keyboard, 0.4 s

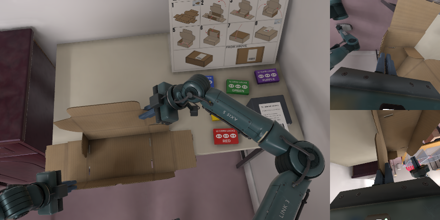R -75 754 299, -71 70 -7, 11 1 -99, 2. L -299 844 100, 29 91 29, -10 -28 96, 5. Base. Camera 1709, -1 92 38, 100 1 0

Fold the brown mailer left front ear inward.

R> x2 L> a3 f45 s39 i4 e1 l1 x5
